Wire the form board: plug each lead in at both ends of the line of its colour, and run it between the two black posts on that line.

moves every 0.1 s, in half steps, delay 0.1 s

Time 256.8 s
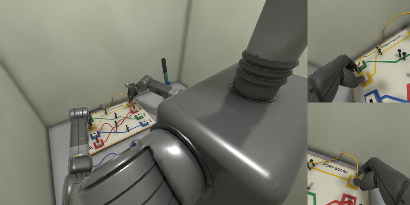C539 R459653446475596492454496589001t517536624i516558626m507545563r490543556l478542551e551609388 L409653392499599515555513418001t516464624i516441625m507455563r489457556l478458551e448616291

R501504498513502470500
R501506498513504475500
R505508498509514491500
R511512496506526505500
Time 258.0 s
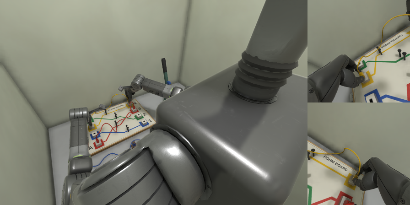C539 R459653445492600499441496581001t518536624i516558626m507545563r490543556l478542551e548605391 L409653392499599515555513418001t516464625i516441625m507455563r489457556l478458551e448617291

R512516499504512504500
R510516498506536501500
R508514497503532499500t497512496i502485494
hold
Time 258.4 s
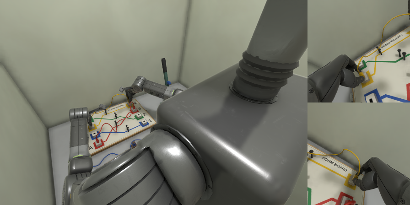C539 R459653445488599504453491588001t517536624i516558626m507545563r490543556l478542551e548608388 L409653392499599515555513418001t515464625i516442625m507455563r489457556l478458551e448617291

hold
hold
R513522502496500507500t500521492i504478491m500500501r500500501l501499500 L496520491506500492500t499480492i504521491m500500501r500500501
R517528502496500518500t501531486i506469484 L493526487514500485500t501470486i506530484
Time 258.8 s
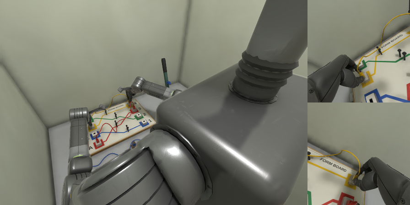C539 R459653445485599503454490589001t516536624i516558625m507545563r490543556l478542551e549609387 L409653392502598518555514418001t515464625i516442625m507455563r490457556l478458551e448617290

R518532500499502515500t502531486 L496528487513500491500
R514534498505502507500i506468483m500500499r500500499 L501532489509500500500r500499500
R511536496506502505500l500501500 L502536492508500502500m500500499
R511540496506502505500t503531485 L502540492508498502500t503470485i505529485
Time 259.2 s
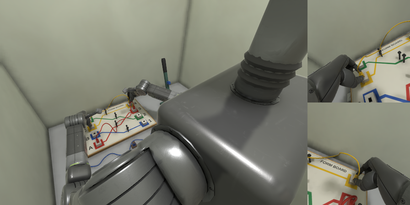C539 R460654444474596507456482588000t516537624i516558625m507545563r490543556l478541551e554613385 L409654391504596529555522420000t515462624i516441625m507455563r490457556l478458551e449619285

R511542496508502502500 L504542491504498509500
R509546496512502495500 L507542495498498513500
R506544501498502490500 L503542499490500502500
R505542507482502487500 L498538504481502488500
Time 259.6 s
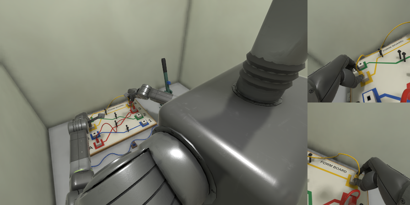C539 R460654444472595513457475587000t515538623i516559626m507545563r490543556l478542551e555615383 L410655390498594533555529421000t516459622i516438625m507455562r490457556l478458551e451621284

R505534512480502486500 L494526504480502486500
R506522510484500487500 L496514500483500489500
R506504505488500492500 L496502500487500494500
R506494505493502492500 L495492502491500496500
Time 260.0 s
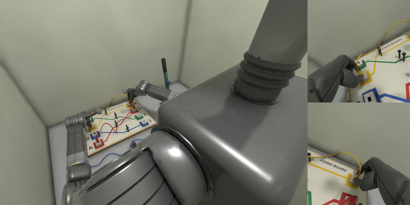C539 R460655445477597503455487589000t516538623i516559626m507545563r490543556l478542551e553612386 L409655391506597524556517419000t516460623i516439625m507455562r490457556l478458551e448618287

R507494504 L496492500
R505494503
Lt503471486i505529486r500500499
Lt503470485
Rt502523490i504475489 Lt502477490i503523491
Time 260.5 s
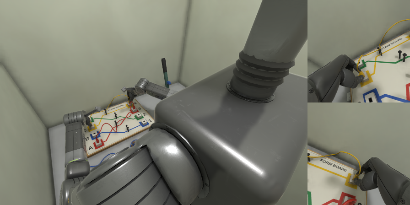C539 R460654445480598501456490589000t516538624i516559626m507545563r490543556l478542551e552611387 L409655391508597522556514418000t516462623i516440625m507455562r490457556l478458551e448617288

R506498501t500508497i501491497 L497496496t500492497i501508497r500500501
R506500501t500499500i499500500 L499498497t499501500i497500500
Rt500499500i499501500 L504498500t497501500i493499500
R506502501500500500500t500499500i500501500 Lt499501500i499499500
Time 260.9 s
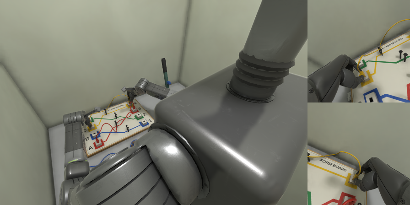C539 R460654445480598501456490589002t516535624i516561626m507545563r490543556l478542551e552612387 L408655391507597522556514419002t517464624i517438626m507455562r490457557l478458551e448617288

Rt500498500i500502500 L501500498t499502499i499498499
Rt499494500i499505499m500500502r500499501l500499501 Lt499507500i499495499m500501502r500501501l500501501
Rt499490500i499509499r500499502l500500503 Lt499510500i498491499m500501506r500502504l500500503
R504496502i499506499m500499507r500498506l500499504 L501496498t499508501i498494500r500500504l500501504
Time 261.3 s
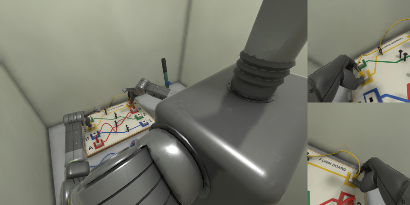C539 R461655446480598501456490589011t516530624i515566625m507545564r490542557l478542552e552612387 L408655391507597522556514418011t516470624i516433625m507456565r490458558l478458552e448617288

R516488508m499500506r500499504l501498506 L494488495i499499500m500500506r500500504l501502506
R533480514m499500506r500497504 L487478491m500500506r500500503l501502504
R551470514m500500502r500498503l500500502 L485464490m500500502l500500502
R565460508m500500502r500499503l500500502e563504518 L486454493m500500502r500500502l500500501
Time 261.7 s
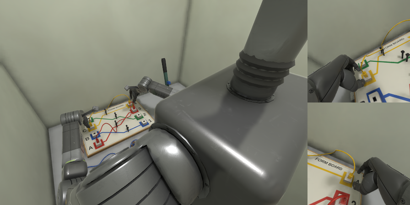C539 R467651448480598501456490589017t515525624i515570625m506544571r490539563l478540558e558612388 L406651390507597522556514418016t515475624i515431625m507456572r490458563l478460558e446616287

R578452497m500500502 L490444497497500501500m500500502
R585450482501500498500m500500502 L496440507l501501502
R587454470504502488500m500500502r500501501l501499501 L504444515495498502500r500501501l501500501
R582460461504504478500m500500502r500501501 L510452521492498503500l501500501
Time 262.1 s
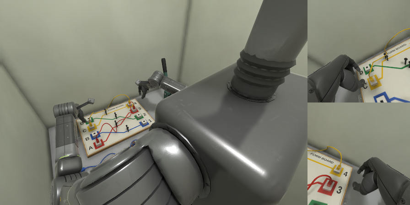C539 R485641445483598503456489589017t515525624i515569625m506544573r490539565l478539560e575614390 L404639391506598520556513418016t515475624i515431625m507456574r490459565l479461559e442612290

R583466454507504472500r500501501 L512458526492498503500r500501501
R584472453508504470500t500501500i500499500 L512464529492498503500t500497500i500501500r500501501
R586478454507506472500t500502500i500498500 L516470530493498501500t500495500i500503500
R588482454507506472500t501512498i502488498m500500498r500500498l500500498 L517474533495498502500
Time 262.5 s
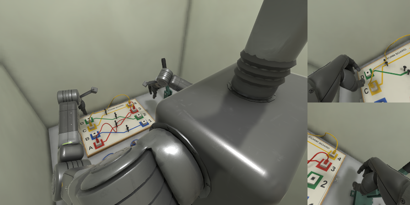C539 R504635436503600509457493590016t515526624i515569625m506544574r490540566l479539560e586614390 L407631397504599514557509419013t515472624i515432625m507456574r490460566l479461560e442608299

R589488455507504472500t500502500i500497500m499500500r500500501l500500499e553490502 L518482531494498504500t500496500i500504500
R593494457506504474500t500508498i501492498m500500499r500500499e558488500 L521486533495498502500t500496500i500503500
R595498463506506474500t499496501i499504501m500500501r500500501l500500501e560488496 L520490532493498501500t500496500i500504500
R596502465507506472500t500505499i500494499m500500499r500500499l500500499 L520494532493498501500t499496500i500504500
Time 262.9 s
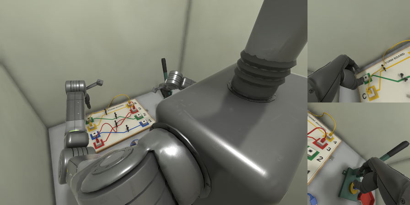C539 R527634426524596515460496592007t515531623i516563624m506543573r490540565l479539559e599612389 L411629405503600508559505419005t516466624i515437625m507456574r490460566l479461560e444604307

R595508471507506472500t500495502i499504502m500500501r500500501l500500501 L518500531495498502500t499496500i500504500
R595514476506504474500t500496501i499504501 L519506530495500502500t499496500i500504500
R594520482506504474500l500500501 L518512527494500504500t500497500i500504500
R594526487507506472500i500502500 L518518527494498504500i500504500
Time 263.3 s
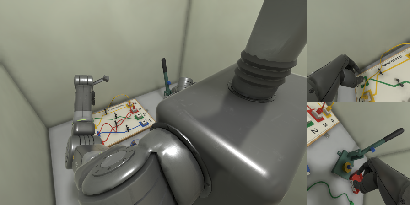C539 R546637422541589519462498592011t515528624i515565625m506544574r490540566l479539560e614608387 L415630411501600504559502419000t515462624i516442625m507456574r490460566l479461560e447600315

R592532495510506471500 L515524523495498502500t501492498i501507498r500500499l500500499
R589538502510506471500 L514528521495498502500t501500500i500501500r500500501l500501500
R580546509507506472500 L513536515t500502501i500500501r500500501
R572552513506504474500e530478495 L510538512t500503501
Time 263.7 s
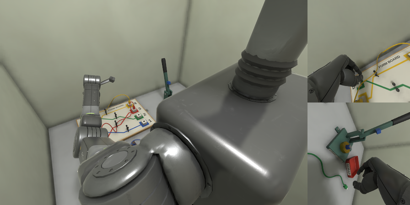C539 R566645423559578522466500594012t515528624i515566625m506544574r490540566l479539560e625602384 L418637416500600500560500420000t515461624i516444625m507456574r490460566l479461560e451598320

R556550513505502485500 L507540508
R541546512 L504538504l500499500
R523538507 L503530499
R514530503 L501522498
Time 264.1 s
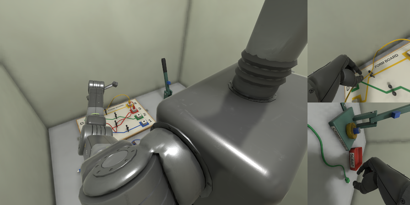C539 R577656426564573523467500594012t515528624i515566625m506544574r490540566l479539560e629599382 L419646418500600500560500420000t515462625i516445626m507456574r490460567l478461560e453599322

R505516498 L499512497
hold
R498496499
hold
hold
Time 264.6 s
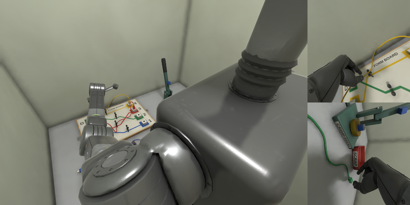C539 R577657426564573523467500594012t515528624i515566625m506544574r490540566l479539560e629600382 L419647418500600500560500420000t515462625i516445626m507456574r490460567l478461560e453599322

hold
hold
R499496497 L497498496
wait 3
L499510497
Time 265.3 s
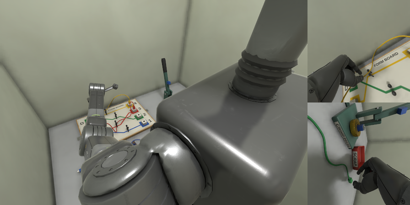C539 R577657426564573523467500594012t515528624i515566625m506544574r490540566l479539560e629599382 L419647418500600500560500420000t515462625i516445626m507456574r490460567l478461560e453599321

L499524497
L501536498
L500540500e500494504
L500538500e496490504
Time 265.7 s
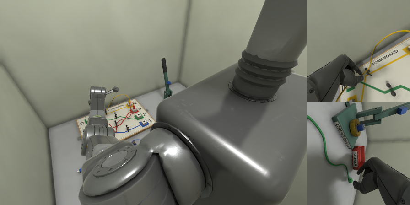C539 R577657426564573523467500594012t515528624i515566625m506544574r490540566l479539560e629599382 L419656418500600500560500420000t515462625i516445626m507456574r490460567l478461560e454599322

L496530498
L499522497
L501516498
L501508498
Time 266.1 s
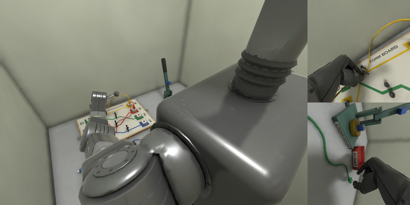C539 R577657426564573523467500594012t515528624i515566625m506544574r490540566l479539560e629600382 L419661418500600500560500420000t515462625i516445626m507456574r490460567l478461560e455598323

L500498500t500501500i500498500
L498482499t500507500i499493500
L499464497t500510500i499489500
L500446496e479500485
